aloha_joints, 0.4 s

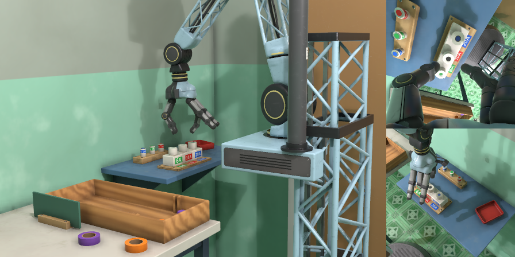R joints 17 8 18 133 -5 43 164, 484 0 137, -5 -2 -100, -93 -37 5, 45, tips 0 -35 176, 30 120 161, 0 33 178, -30 120 161. Torso joints 463. Base. Camera -644 1536 444, 57 -81 -16, -82 -57 -2
[0.289, 0.142, 0.322, 2.315, -0.095, 0.743, 2.869, 0.30, 0.000, -0.035, 0.176, 0.030, 0.120, 0.161, 0.000, 0.033, 0.178, -0.030, 0.120, 0.161, 0.463, 0.000, 0.000, 0.000]

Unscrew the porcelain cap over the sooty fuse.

[0.280, 0.147, 0.313, 2.316, -0.092, 0.738, 2.931, 0.30, 0.000, -0.036, 0.176, 0.030, 0.123, 0.158, 0.000, 0.034, 0.178, -0.030, 0.123, 0.158, 0.463, 0.000, 0.000, 0.000]
